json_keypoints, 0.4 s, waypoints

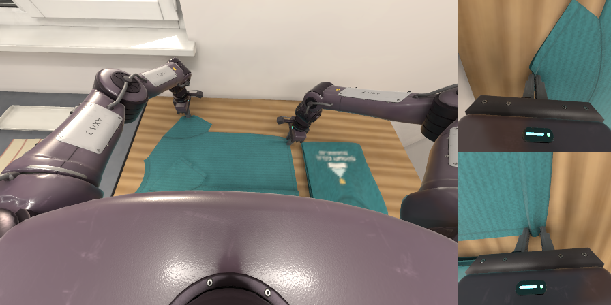R 510 -277 15, 0 0 -100, 100 0 0, 22. L 644 242 14, 1 0 -100, -100 1 -1, 2. Base. Camera 118 2 664, 44 2 -90, 4 -100 0
{"right": {"points": [510.0, -276.9, 134.5, 488.8, -276.5, 14.6, 531.1, -276.7, 14.5]}, "left": {"points": [643.2, 242.4, 134.4, 632.9, 242.3, 14.3, 655.4, 242.1, 14.5]}, "base": [0.0, 0.0, 0.000]}

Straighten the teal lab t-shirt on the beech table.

{"right": {"points": [505.4, -277.5, 130.5, 486.6, -277.0, 10.6, 523.9, -277.2, 10.5]}, "left": {"points": [642.6, 242.4, 131.3, 630.6, 242.4, 11.2, 655.9, 242.1, 11.4]}, "base": [0.2, 0.0, 0.000]}
